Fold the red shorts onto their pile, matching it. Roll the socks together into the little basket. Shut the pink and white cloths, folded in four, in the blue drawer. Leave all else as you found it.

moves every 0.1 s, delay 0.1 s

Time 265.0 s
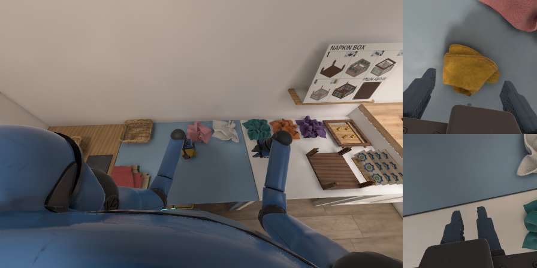C556 R575689345481597516495482598022e562648261 L476713363509598516599490507094e452652276

L500512499499502504500
L500513499500501502500
L500514500
L500514500
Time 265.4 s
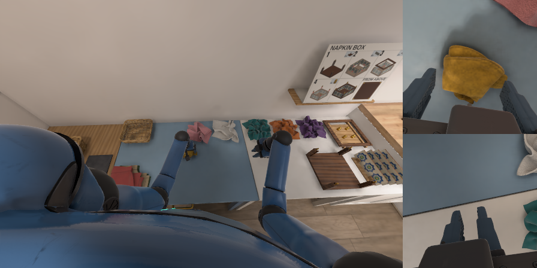C556 R575689345481597516495482598022e562648261 L476719363503599514600496505094e454651278

L500514500
L500512500
L500509500500500500490
L499505499
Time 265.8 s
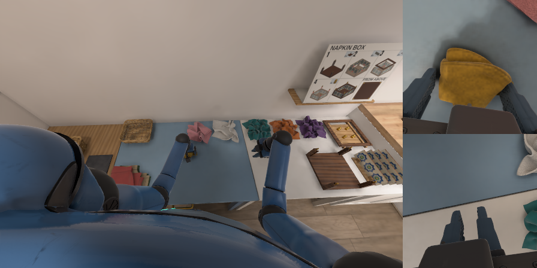C556 R575689345481597516495482598022e562648261 L476724363503599514600496505094e454651279

L497502499500500500480
L496500499
L497500499500500500472
L497500500
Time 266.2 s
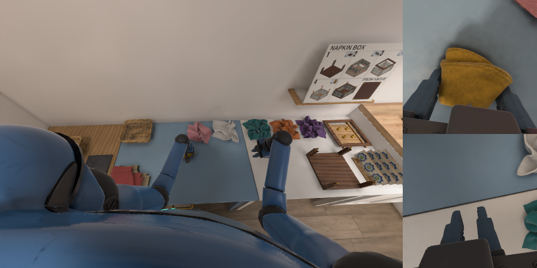C556 R575689345481597516495482598022e562648261 L475725363503599514600496505070e454651279

L497500500500500500490
L497499500
L497499499500500500490
L497499500
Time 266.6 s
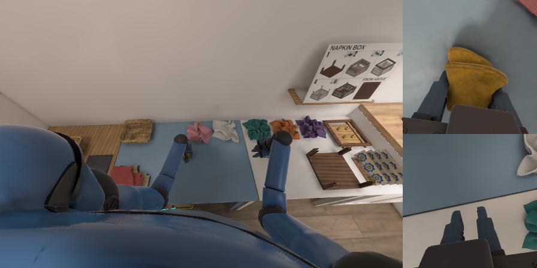C556 R575689345481597516495482598022e562648261 L473725363503599514600496505048e453651279

L497500500500500500490
L497500500
L497500499500500500490
L498500500500500500490
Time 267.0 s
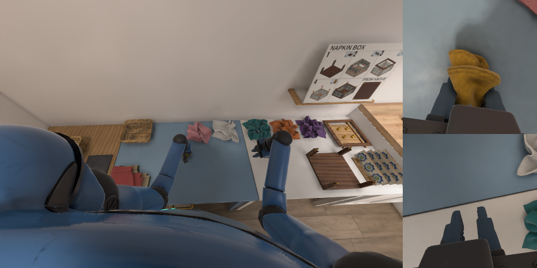C556 R575689345481597516495482598022e562648261 L472725363503599514600496505028e453651278

L499500500
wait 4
L500499500500500500496
L500498500500500500490
L500498500
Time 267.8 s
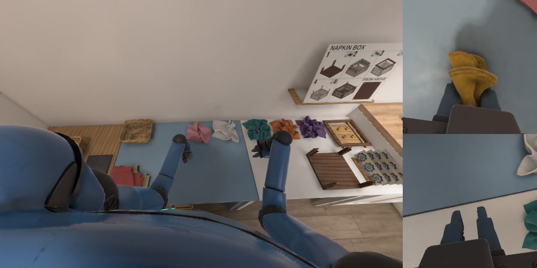C556 R575689345481597516495482598022e562648261 L472725363504599514600496505025e453651278

L500496500
L499492500
L497488501
L495482502
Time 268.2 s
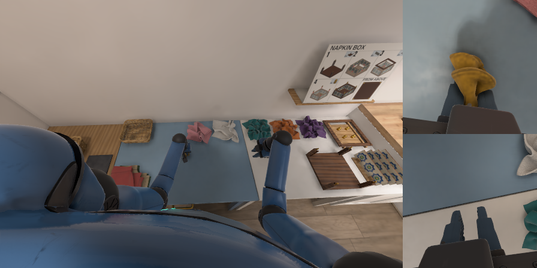C556 R575689345481597516495482598022e562648261 L472723363504599514600496505018e453651278

L494477503
L493475503
L491475503
L487475506500500501500
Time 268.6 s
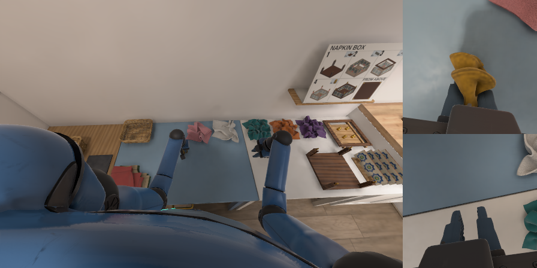C556 R575689345481597516495482598022e562648261 L469714364504599514600496505018e452651277

L483475508501500502500
L476474511502500503500
L470473513502500504500
L464472515503500505500
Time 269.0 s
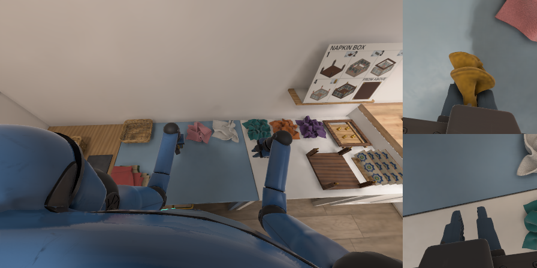C556 R575689345481597516495482598022e562648261 L461703368501599516600498505018e451651279

L461472516504500506500
L460473517504500506500
L461474517503500506500
L464476516503500506500
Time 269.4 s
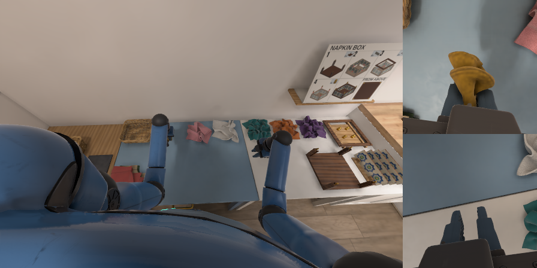C556 R575689345481597516495482598022e562648261 L445690375494598521600505504018e449650284

L467478514504500505500
L473483511503500504500
L481487508502500503500
L490492504501500502500
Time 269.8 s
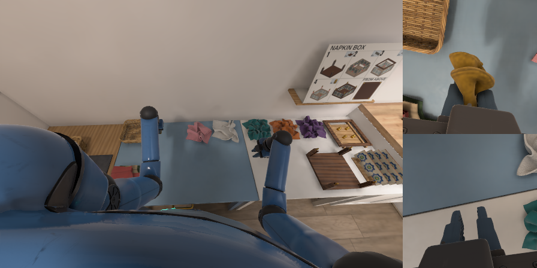C556 R575689345481597516495482598022e562648261 L430680382487596526599512505018e446648291

hold
hold
L500500500
L500501500
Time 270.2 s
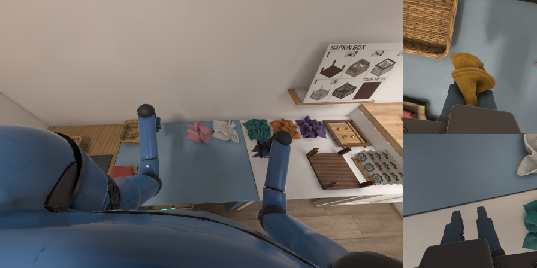C556 R575689345481597516495482598022e562648261 L428679382486595527599513505018e446648291

R500504500e500505500 L500505500e500505500
R500512500e500512500 L500512500e500513500
R500520500e500519500 L500519500e500519499
R500525500e500521499 L500524500e500521498
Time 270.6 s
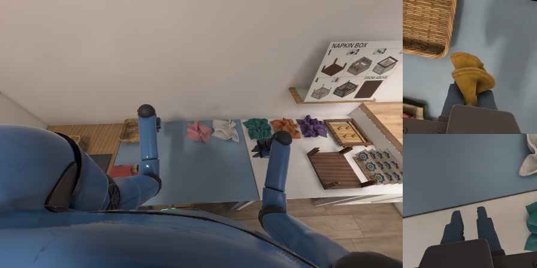C556 R575690345481597516495482598022e562648261 L428680382486595527599513505018e446648291

R500525500e499521499 L500525500e500521498
R500521500e500520500 L500521500e500520499
R500519499e500520500 L500519499e500520499
R500519499e500520500 L500519499e500520499
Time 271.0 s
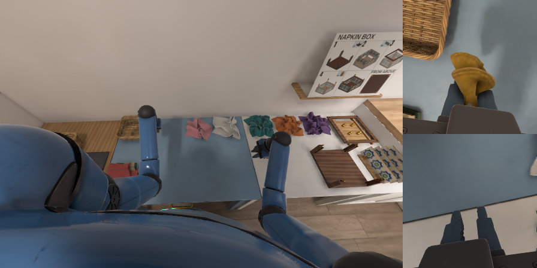C556 R575691345481597516495482598022e562647260 L428681382486595527599513505018e446647291

R500516499e500520501 L500516500e500520501
R500509500e500516502 L500509500e500516502
hold
hold
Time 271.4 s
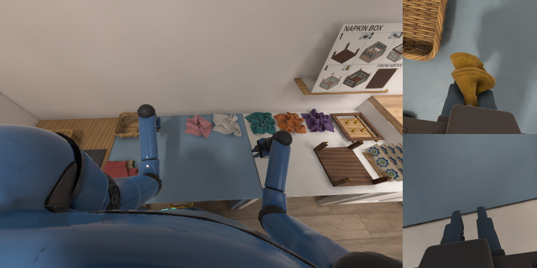C556 R575689345481597516495482598022e562647260 L428679382486595527599514505018e446647291

hold
hold
L498500501500500501500
L491500504500500502500
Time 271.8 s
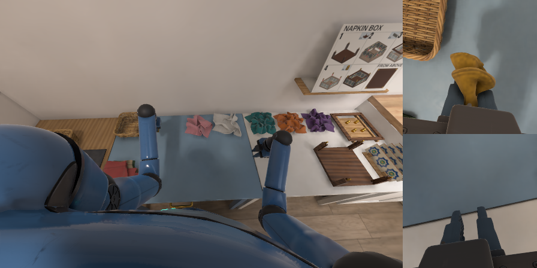C556 R575689345481597516495482598022e562648261 L428679382485595527599514505018e446648291

L483499508500500503500
L476499512500500505500
L471499514500500506500
L467498515500500507500
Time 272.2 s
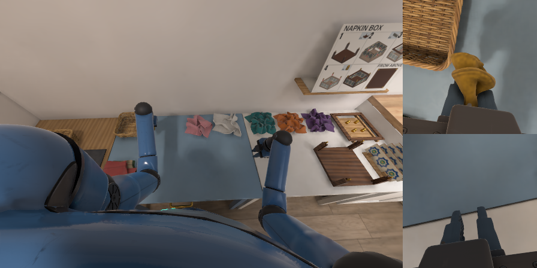C556 R575689345481597516495482598022e562648261 L419679386480594526598519505018e444647294

L465498517500500508500
L464498517500500508500
L465498516500500508500
L467498514500499508500
